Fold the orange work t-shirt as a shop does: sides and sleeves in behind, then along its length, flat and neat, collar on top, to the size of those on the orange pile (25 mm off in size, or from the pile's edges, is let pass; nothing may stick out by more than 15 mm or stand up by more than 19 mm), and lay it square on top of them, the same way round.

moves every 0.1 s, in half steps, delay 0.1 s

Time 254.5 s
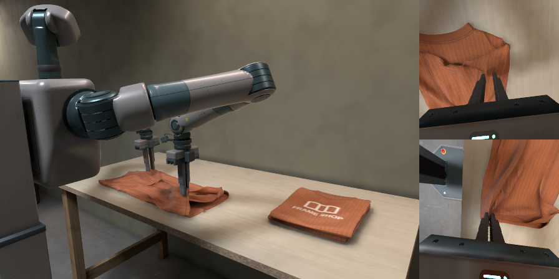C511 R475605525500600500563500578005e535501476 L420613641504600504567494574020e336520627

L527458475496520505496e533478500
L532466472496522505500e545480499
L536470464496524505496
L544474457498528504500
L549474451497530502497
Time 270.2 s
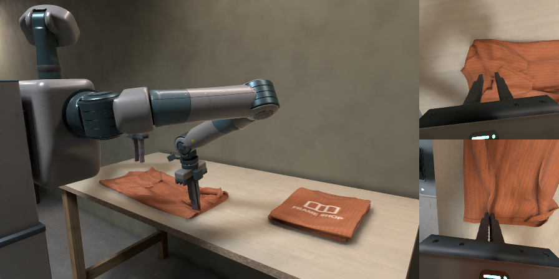C511 R486621528509599511563486577005e537514473 L406603640500600500577500436034e323517626

hold
hold
hold
R501498497 L502498496
hold
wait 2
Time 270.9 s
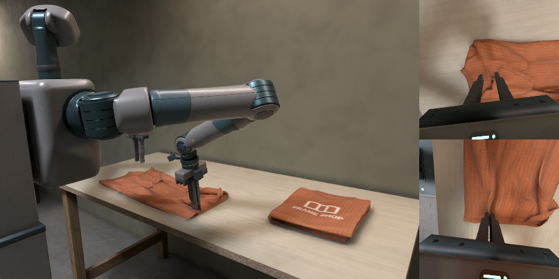C511 R486621528509599511563486577005e537514472 L406603640500600500577500436034e323517626

hold
R504494495
R507492493e504510483
R512490492e505516475
R513494491e508518471
R514498493e505512478
R512504492e501512487
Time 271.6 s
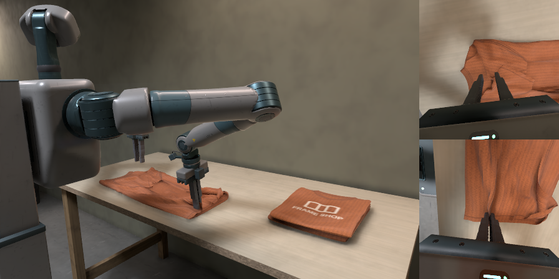C511 R488620527509599511563486577005e538516467 L406603640500600500577500436034e323517626

R508504495
hold
hold
hold
hold
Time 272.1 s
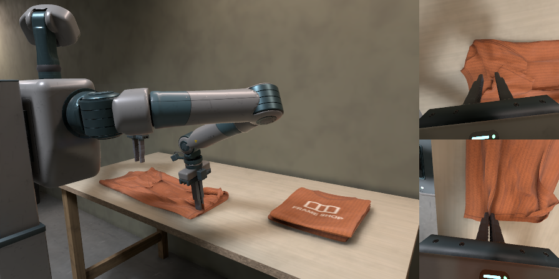C511 R489621526509599511563486577005e539517466 L406603640500600500577500436034e323517626

hold
R501500502498500501511
R506502506497500502519
R510504512497500502500
R515504519495500503500
R522502526495500503500
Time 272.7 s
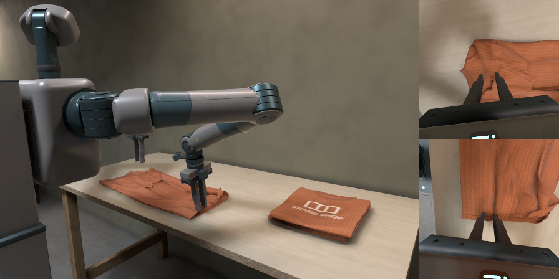C511 R491622528507599509563488577024e538516467 L406603640500600500577500436034e323517626

R526498533495500503500
R526482533494500506500
R522468531494500506504
R514454525493498504500e494466516
R509448521494494502500e494460516
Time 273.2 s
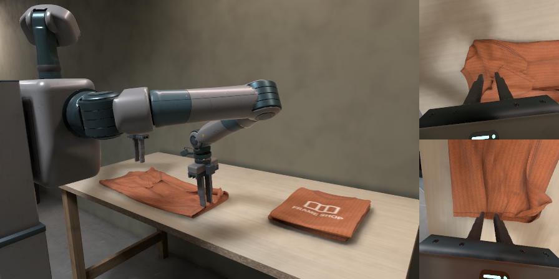C511 R496618535504600504563494577028e538513470 L406603640500600500577500436034e323517626

R506444520491490501500e491458523
R508444523491488501500e489460527
R509452528488484500500
R511458536486482500503
R512462545481480500500
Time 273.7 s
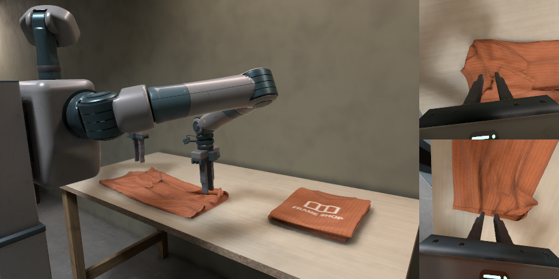C511 R498607541503600497555501583028e535504476 L406603640500600500577500436034e323518626

R513464556479476501500
R515468567475474502500
R515472574473470503500
R516474580471468502500
R517478582470468505500
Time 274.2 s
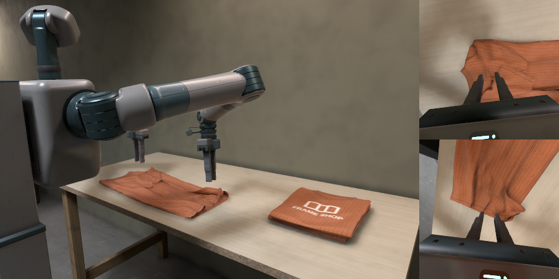C511 R501601555503598479538518591031e527503495 L406603640500600500577500436034e323518626

R516482580470470505500
R516488576471472507500
R516494568473472506500
R517500563476474506500
R515508557478476507500
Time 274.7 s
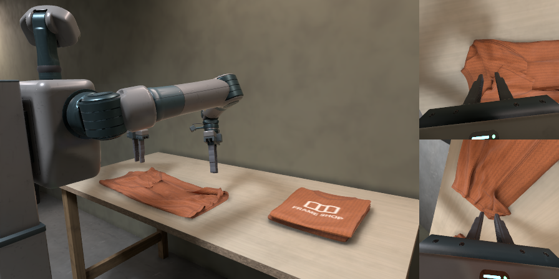C511 R505599572504591459517539590031e512510518 L406603640500600500577500436034e323517626

R517514551478478507500
R516518547480480506500
R515518541482482505500
R515518533486486504500
R511516524489488502500
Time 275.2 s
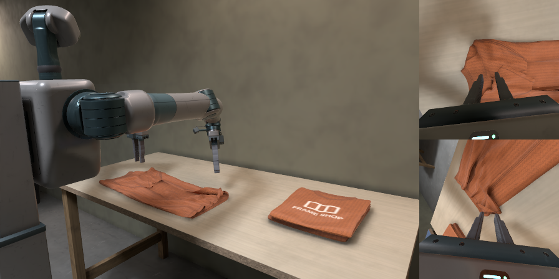C511 R508602582505585447502553585031e491524536 L406603640500600500577500436034e323517626

R507512510494492502500
R503506501497494499500e411558539
Re440538522
R498500489499498498500
hold
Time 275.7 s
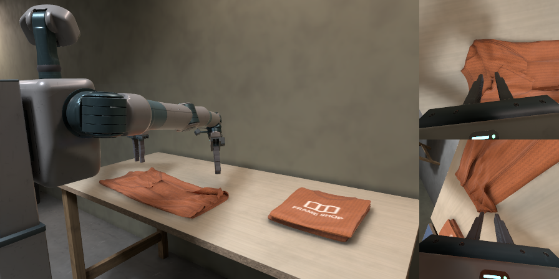C511 R509604585506583444498556583031e475534543 L406603640500600500577500436034e323517626

hold
hold
hold
hold
R499500491503496501500e538490482 L499500498
R498500489505492504500
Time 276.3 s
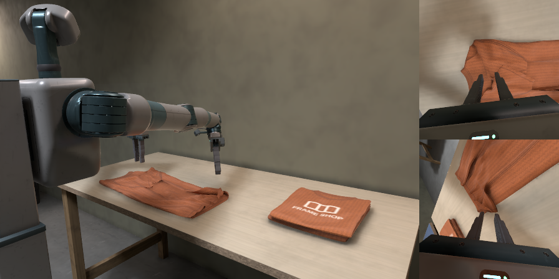C511 R509604585507583444498556583031e476534543 L406603640500600500577500436034e323517626

R501500487507490507500 L499504498
R500502488512486511500 L501504497
R500504488514482515500 L499508498
R498506489517476515500 L499510498
R498508489518474517500 L498514497501498502500
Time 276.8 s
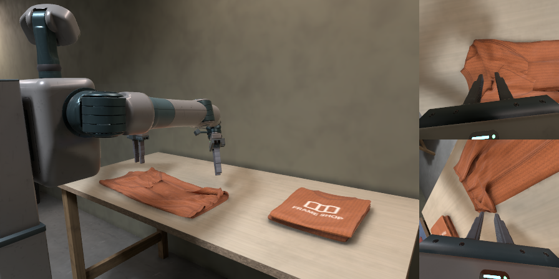C511 R509606584507587452484549586031e495528533 L406604640500600500577500436034e323518626

R499510491520470516500 L498514497
R499512491521468517500 L499516498
R501514490521468515500 L499516498503500501500
R501514490521468515500 L499518498503500501503
R501514490523466514500 L498518497
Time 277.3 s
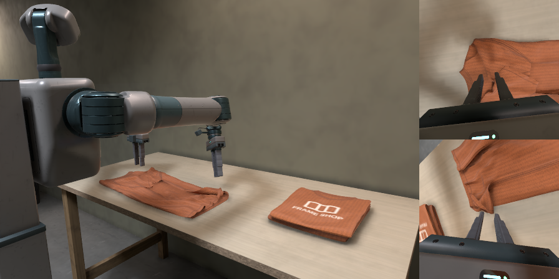C511 R509609583507594467459533585031e509526521 L405608640499600501578501437037e324520626

R501514490523464514500 L498518497501500502500
R500516488525462512500 L498516497
R500516488525462512500 L499516496501500502500
R498518489524464511500 L499516496
R498518489523468509500 L498518494
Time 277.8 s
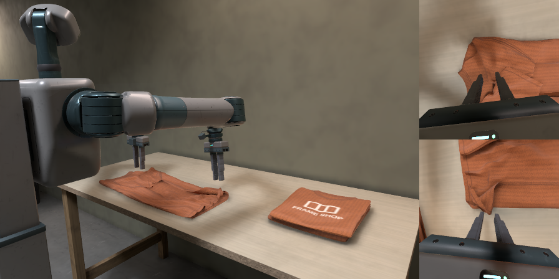C511 R509612581505599486435514575031e520526508 L405613640498600501578502437037e325522626

R499522491519474507500 L498520497503500501500
R499522491514480503500 L498522497
R500524493508486502500 L499524496
R501528494507490500500 L499524496501500502500
R499532496 L498526497
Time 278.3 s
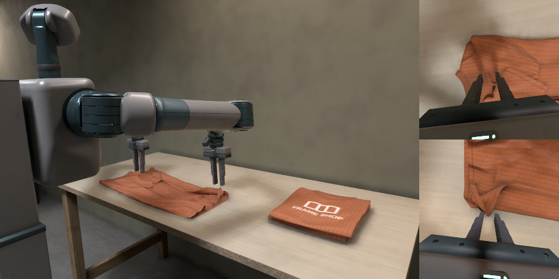C511 R509617580504600496424505565031e524529501 L405618640497600502578504437037e326524626

R499532496503496501500 L501526497
R501530497 L499526496
R501528497502498499500 L501524497
R501520497 L499516498
R499510496
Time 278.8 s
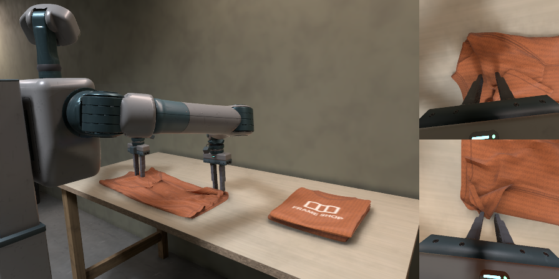C511 R509624580504600497423505564031e524533501 L405623640497600502578504437037e327527626

hold
hold
hold
R501500497 L501500497501500502497
R502500496500500500497 L502500496
L504498495e516496502
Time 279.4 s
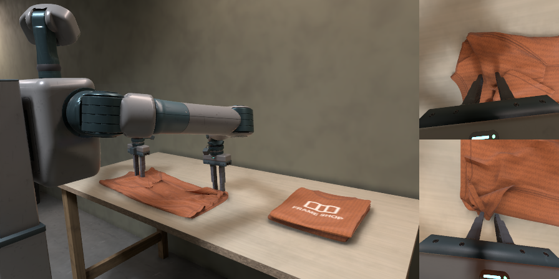C511 R509624579504600497423505564028e524533501 L405624639497600503578504437034e327527626

R504500495500500500497 L504498495500500500497
R504500495 L505498492
R504500495500500500497 L503498493500500500497
R504500495 L506498494
R504500495500500500497 L506498494500500500497
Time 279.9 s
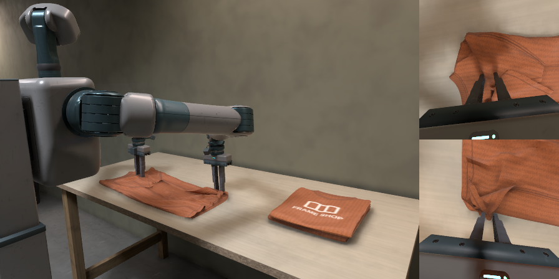C511 R510624579504600497423505564022e524533500 L405623639497600503578504437028e328526627

R506500494 L506498494
R503500493501500502497 L504498495500500500497
R505500492 L506498494
R503500493500500500497 L506498494501500502497
R507500493 L506498491
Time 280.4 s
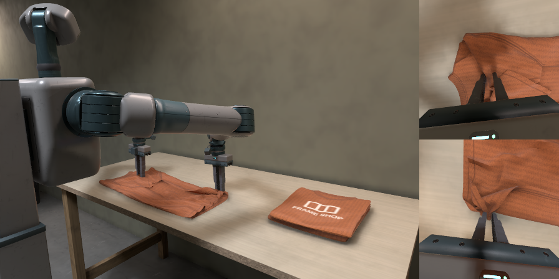C511 R510624578503600497423504564013e525533500 L407623638497600502578504437019e329527627

R509500492500500500497 L508498490502500499497
hold
R506500494502500499497 L504498495500500500497
hold
R501500497500500500497 L501498497500500500497
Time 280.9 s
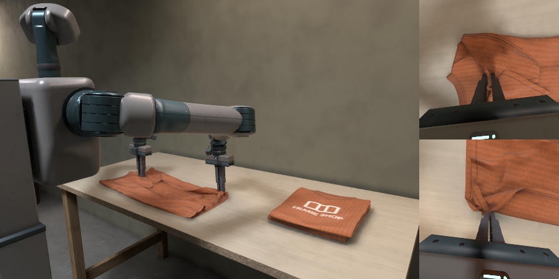C511 R512624577504600497423505564005e525533499 L408623637497600503578504437012e330527627

hold
L499498498500500500497
hold
hold
R501496497502500499507 L500494500
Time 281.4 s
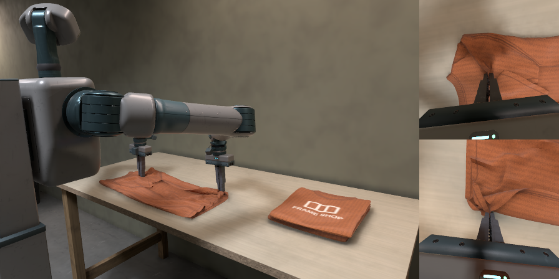C511 R512624577504600497423505564003e525533499 L408623637497600503578504437004e330527627

R499490498503502501500 L500490500
R499484498 L502484503499500498500
R499480498502506503500 L502478503
R498476497502510503500 L503474505498500497500
R497472495502514503500 L503470505498500497497
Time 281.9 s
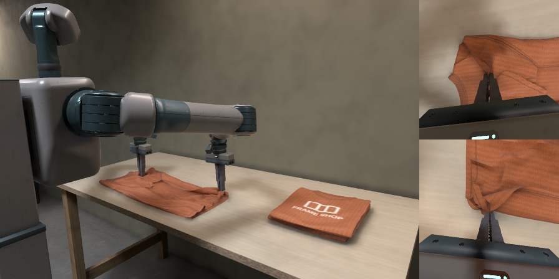C511 R512622577502600498425503566003e526532497 L408620638498600502578503437004e329525627

R497470495501516502500 L503468508
R497468492501520502500 L504466509499500498500
R495468489503524501500 L504468509499500498507
R493468486503528501500 L507468510
R491470482501530502500 L505468508
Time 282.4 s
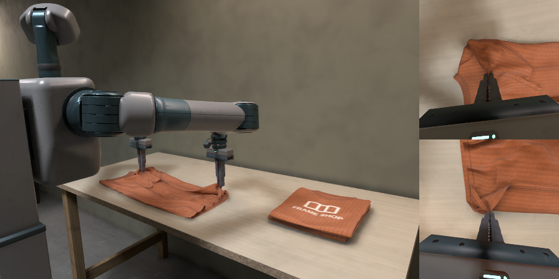C511 R511615576501600500436501577003e528529495 L409614640499600500578501437004e328523627

R491474479501530502500 L504470509499500498500
R491478479501528502500 L503476508
R494484483501522502500 L503482508
R495488489501514502500 L502488503
hold
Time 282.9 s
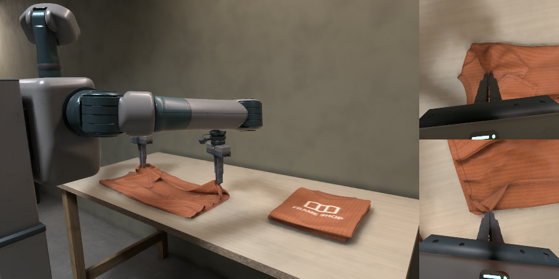C511 R509611573500600500451500587003e530527491 L410610642500600500578500437004e328521627

hold
hold
hold
R501496494500508500500e499494503 L501494497498500501500
R502494492500514500500e499496503 L502490499496500505500e520492501
R504492488500520500500 L503486501493500507500
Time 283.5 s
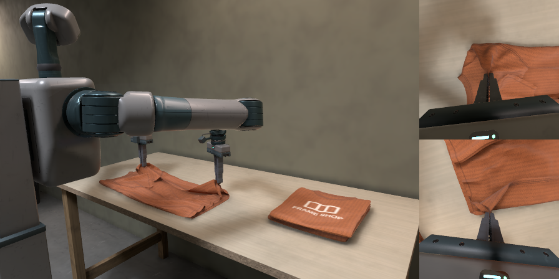C511 R509611572500600500455500589003e530526491 L410609642499600499578500437004e329521627

R505492485500526500500 L503484501491500508500
R505490482500530500500 L504482499489500509500
R504488481500534500500 L503480501489500509500
R505488478500538500500 L503478498488500510500
R505490475500542500500 L502476496486500511500
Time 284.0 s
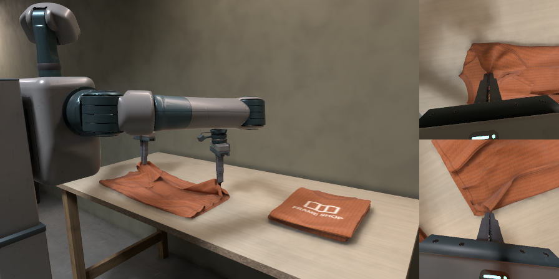C511 R510609569500600500476500597003e532525488 L411606643493599491578500437004e335519627

R505492475500544500500 L502476496485500514500
R504492473500546500500 L502476496484500515500
R503494472498548501500 L501476494484500515500
R503494472498548501500e506498484 L500476493481500515500
R500496471497548502500e506494487 L499474491483500514500
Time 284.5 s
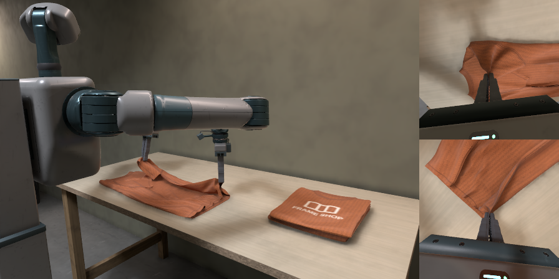C511 R511608564500600500510500600003e534525483 L411601642483596479578500437004e344519627

R500496471495546503500 L499476491483500514500e554500498
R500496471493544504500 L496476491484500515500e553500497
R499496472492542505500 L498476489484500515500e552500495
R497498473492540505500 L497478488484500513500e547502496
R498498475491536504500 L497482488486500511500
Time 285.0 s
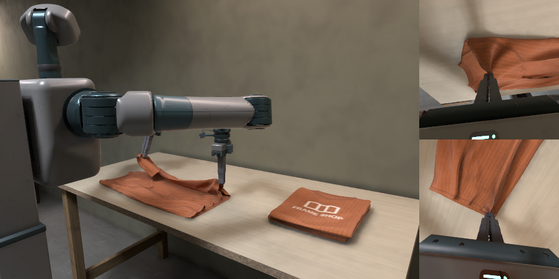C511 R512607558496600495541506591003e535524480 L411597641473591467578500437004e353518627

R497498478492532503500 L495484489489500509500
R498498482494526502500 L496488491491502508500
R498498487497518502500 L496490493
hold
L498496497498500501500
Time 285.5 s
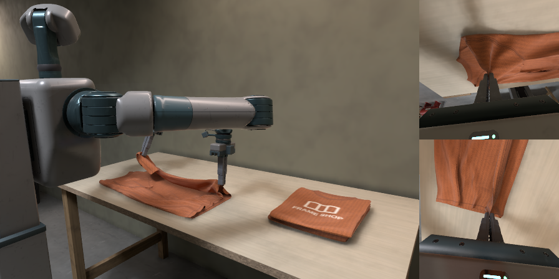C511 R511607555494599492556510582003e535524479 L410594639468587462577500437004e357519626

hold
hold
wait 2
R498498497 L496500493
R496498493500502500500 L493500486
R495500489 L489502479498500501500
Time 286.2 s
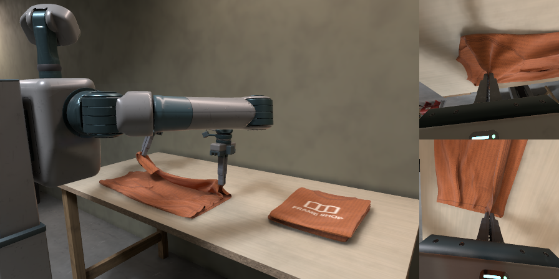C511 R511607555493599492556510582003e535524478 L410594639468587461577500437004e356519626

R493500486497504499500 L486504475
R494502483497504499500 L484508472
R494504483498506501500 L482510469498500501500
R492506481498506501500 L481512467
R490506480498506501500 L479514464
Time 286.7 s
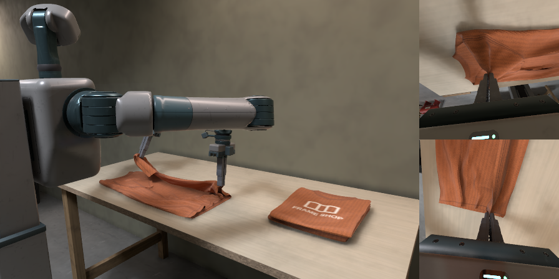C511 R510608552493599491559511580003e536525477 L407596634468586461577500437004e352520627

R490508478498506501500 L478520462
R490512478498506501500 L477524460e475510502
R490516478498504501500 L475530459e477508501
R490520478497504502500 L475532459502498499500
R489520479 L477536460
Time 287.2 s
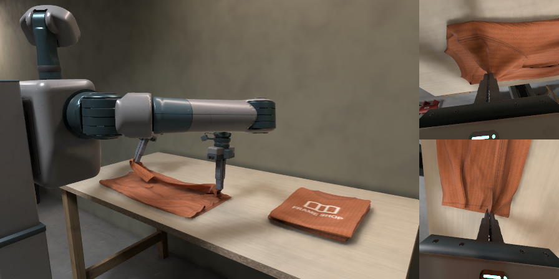C511 R508611548492599490562513577003e537526474 L403602626467586461577500437004e345521627

R490522480 L478538462504500495500
R491520482500502500500 L480538465506500494500
R491520482 L482536469509500492500
R490520485 L484536475511500491500
R492520488 L488534482514500489500
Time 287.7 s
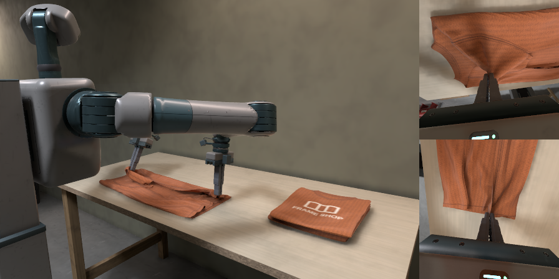C511 R506616544491599489563514576003e537529472 L399610619471589464578500437004e337525627

R495518492 L493534490515500486500
R498516494 L498532494516500485500
R499514496 L502528499518500484500
R499514498 L503524501521500484500
R499512498 L501520502519500485500
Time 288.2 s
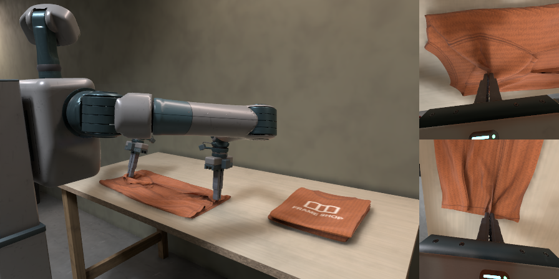C511 R506620543491599489563514576003e537531472 L398617617480595475577500437004e330526627

R499510498 L501516502517500486500e477496498
L501510502
hold
hold
hold
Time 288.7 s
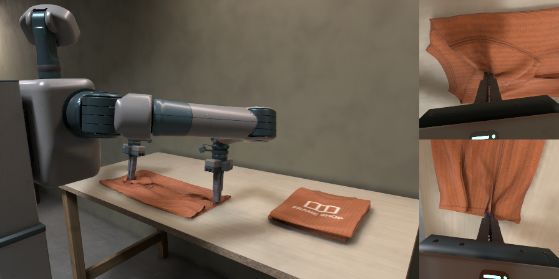C511 R506621543491599489563514576003e537532472 L398620618487598484578500437004e326526626

hold
R496498493502500499513 L496500501508500497512
R490500488502500496521 L489502505518500495520
R486502483504500495500 L484504508524502494500
R481502479504500495500 L480504513524502494500
R478500474505500497500 L473502520520502494500
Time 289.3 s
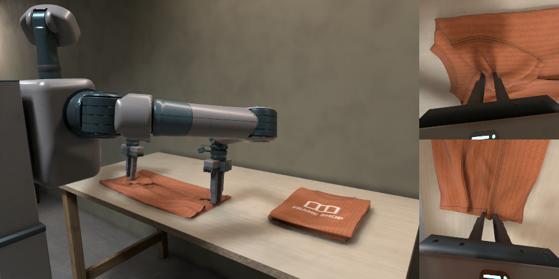C511 R504622541493599491563511577024e537532470 L396621619489599494577504437024e323525626

R474496467505500497500 L467498526514500493500
R474484467507500496500 L467486526511500491500
R475470473508500495503 L472474523508500490504
R482462483508504495500e505476485 L482466516503500491500
R492462491506508494500 L489464512500500493500
